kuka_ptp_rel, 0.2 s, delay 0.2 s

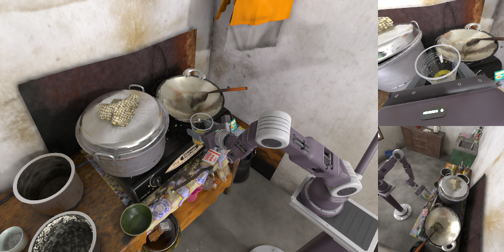R joints -47 46 -23 127 34 -47 10, 610 79 286, 89 -12 -43, -14 -99 0, 78. Camera 186 570 1021, 46 -48 -75, -71 -71 1

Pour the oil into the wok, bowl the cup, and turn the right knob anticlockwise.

PTP_REL {A1 4.54, A2 -2.05, A3 -1.20, A4 -5.92, A5 -5.16, A6 6.51, A7 -1.16}
GRIP(76.7)
